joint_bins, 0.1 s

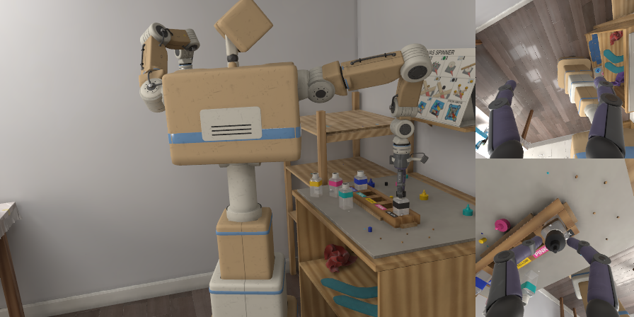R joints 31 106 -81 115 -39 -5 -65, 125 -562 129, 0 0 -100, -95 31 0, 40, tips 0 -29 146, 0 28 146. L joints 138 13 -142 72 -71 55 -134, 455 280 450, 0 0 -100, 0 -100 0, 126, tips 0 75 146, 0 -74 147. Torso joints 629. Base. Camera -1441 -237 679, 96 16 -24, 15 -99 -8

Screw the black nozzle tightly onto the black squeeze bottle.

123 128 131 127 130 130 84 82 128 128 128 128 128 128 128 128 128 128 128 128 128 255 128 128 128 128 128 128 128 128 128 128
